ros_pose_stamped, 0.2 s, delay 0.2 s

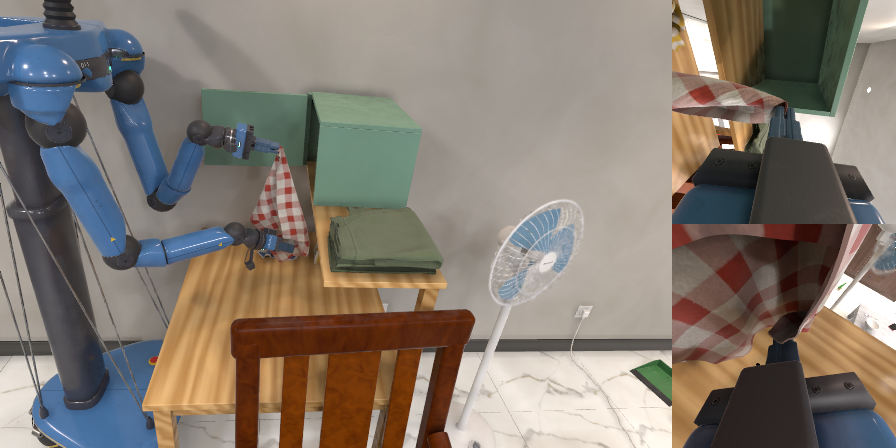R 614 65 151, 79 41 -46, 59 -71 38, 2. L 551 78 507, 98 8 -16, 17 -14 98, 3. Base. Camera 570 -1182 932, 14 87 -47, 99 -10 10
right_pose: {position: {x: 0.6139, y: 0.0649, z: 0.1506}, orientation: {x: -0.766, y: -0.379, z: -0.519, w: 0.011}}
right_gripper: {position: 0.0021}
left_pose: {position: {x: 0.5507, y: 0.0783, z: 0.5072}, orientation: {x: 0.557, y: 0.520, z: 0.509, w: 0.401}}
left_gripper: {position: 0.0031}
base: {forward: 0.0000, left: 0.0000, turn_left: 0.000}

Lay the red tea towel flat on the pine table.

right_pose: {position: {x: 0.6306, y: 0.0618, z: 0.1511}, orientation: {x: -0.720, y: -0.458, z: -0.521, w: -0.006}}
right_gripper: {position: 0.0050}
left_pose: {position: {x: 0.5392, y: 0.0706, z: 0.4930}, orientation: {x: 0.607, y: 0.444, z: 0.451, w: 0.480}}
left_gripper: {position: 0.0058}
base: {forward: -0.0001, left: 0.0000, turn_left: 0.000}
